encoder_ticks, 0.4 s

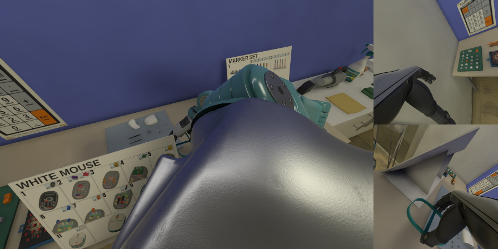R joints -52 37 36 125 80 -57 -55, 208 -387 906, 1 0 -100, 74 67 1, 65, tips 15 5 125, 21 86 126, 4 86 126. L joints 22 78 18 113 79 -94 19, 400 459 1240, 0 0 -100, -100 0 0, 96, tips 15 12 123, 21 -106 124, 4 -106 125. Torso joints 403. Base. Head -69 51. Camera 66 -71 1454, 23 -59 -78, -93 -36 0
1452,2474,2454,3470,2955,1400,1427,65,15,5,125,21,86,126,4,86,126,2296,2935,2257,3334,2950,982,2263,96,15,12,123,21,-106,124,4,-106,125,403,0,0,2048,1264,2629

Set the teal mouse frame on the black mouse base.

1424,2182,2621,3450,2995,1200,1148,51,15,16,125,21,79,126,4,81,125,2296,2935,2256,3335,2948,982,2263,96,15,12,123,21,-106,124,4,-106,125,404,0,0,2048,1264,2629
